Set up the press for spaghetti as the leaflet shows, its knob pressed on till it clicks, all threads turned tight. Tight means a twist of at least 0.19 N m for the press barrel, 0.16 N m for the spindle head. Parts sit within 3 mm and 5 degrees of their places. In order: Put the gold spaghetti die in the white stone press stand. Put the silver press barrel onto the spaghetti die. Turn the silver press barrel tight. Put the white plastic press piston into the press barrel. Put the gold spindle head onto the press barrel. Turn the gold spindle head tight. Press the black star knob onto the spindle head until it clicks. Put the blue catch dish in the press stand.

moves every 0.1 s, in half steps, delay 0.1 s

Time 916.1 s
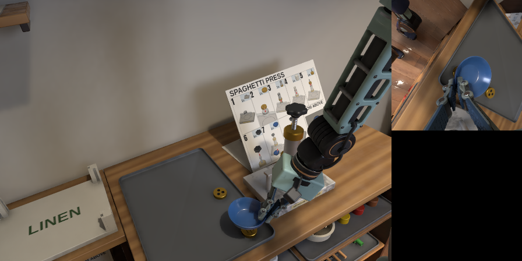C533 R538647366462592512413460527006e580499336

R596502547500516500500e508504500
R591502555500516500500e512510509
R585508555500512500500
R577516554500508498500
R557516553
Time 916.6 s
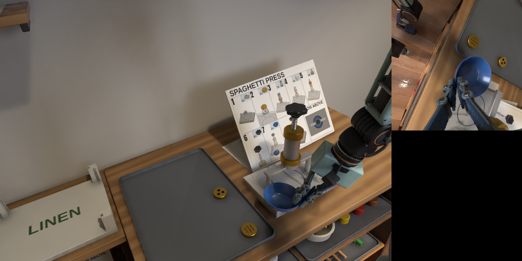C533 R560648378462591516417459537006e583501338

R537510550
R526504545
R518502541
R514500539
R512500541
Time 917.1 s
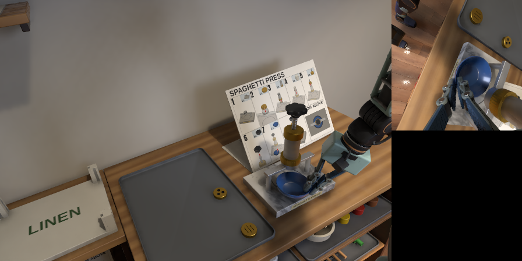C533 R571651392463591517417459538006e584507345

R510500541
R506500536
R503500522
hold
hold
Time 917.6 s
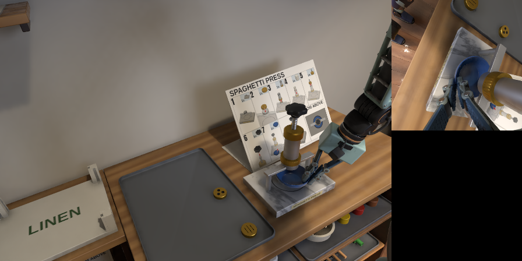C533 R572651400463591517417460538006e583510348

hold
R500500502
R498502506
R495504510
R495504512
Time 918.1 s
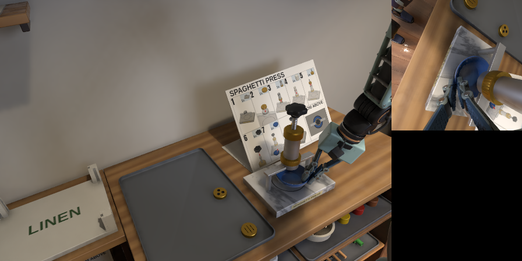C533 R572651401463591517417460538006e583511349

R497504510
R497504510
R497504510
R498506506
R498508502
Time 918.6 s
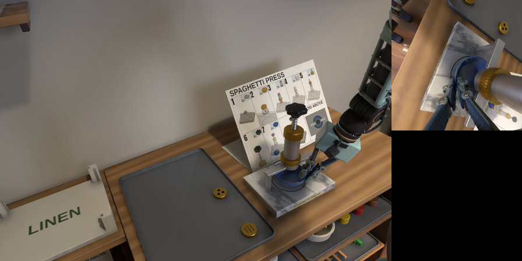C533 R571653404463591517417460538006e582512351

R500510502
R500500500
hold
hold
hold
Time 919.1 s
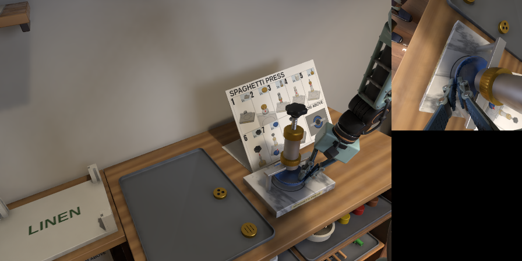C533 R571653404463591517417459538006e582513351

hold
hold
hold
R500500502
R500500504500500500511
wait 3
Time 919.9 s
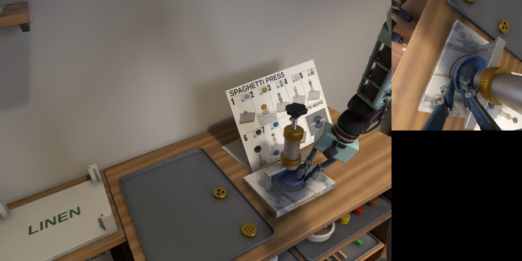C533 R571653405463591517417460538017e582513351

R500498500
R504486498
R508472494
R517462491
R527456487500500500503
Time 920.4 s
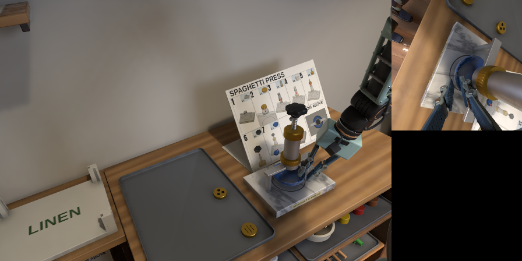C533 R572649404463591517417459538017e582511349

R541446480
R553436475500500500520
R556434473
R556436473498500500519
R543452478
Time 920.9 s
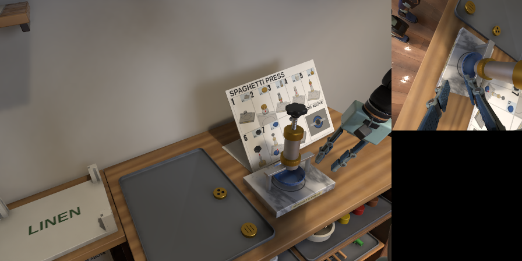C533 R585633398463591518417459538040e582502339

R531466486
R514484495
hold
hold
hold
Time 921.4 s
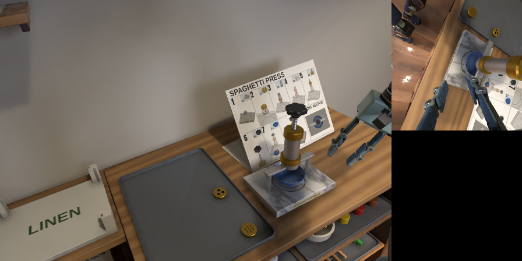C533 R590627396463591517417460538045e582498334

hold
hold
hold
hold
hold
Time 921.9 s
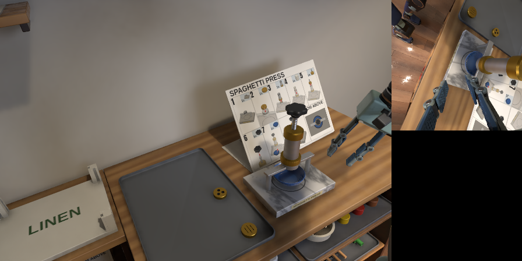C533 R590627396463591517417460538045e582498334

hold
hold
hold
hold
hold
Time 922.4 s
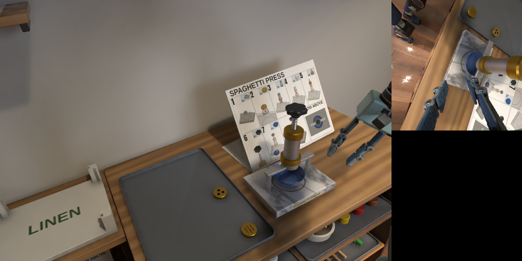C533 R590627396463591517417460538045e582498334

done
